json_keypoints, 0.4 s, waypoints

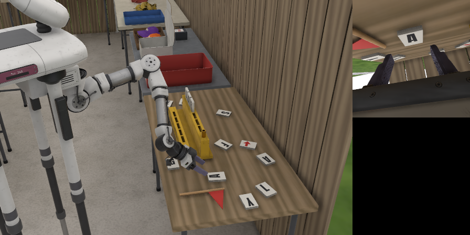R 615 -402 69, 62 -42 -66, 56 83 0, 70. Base. Camera -318 -1374 1120, 54 67 -51, 77 -64 -2
{"arm": {"points": [540.4, -351.3, 148.4, 589.9, -439.0, 69.1, 640.3, -364.6, 69.3]}, "base": [0.0, 0.0, 0.000]}

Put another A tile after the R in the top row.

{"arm": {"points": [549.9, -356.4, 135.7, 599.3, -444.1, 56.4, 649.8, -369.7, 56.6]}}
